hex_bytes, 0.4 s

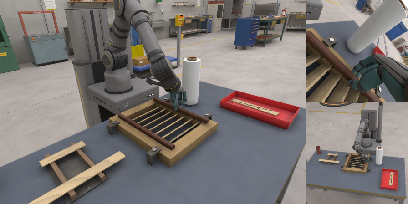R 92 367 696, 0 100 0, 73 0 68, 12, tips 12 25 104, 20 49 105, 5 50 105. Base. Camera 420, -1 44 90, 100 3 0

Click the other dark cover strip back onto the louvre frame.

7FE7E482C800800800FFF800800800800800800800800800800800800
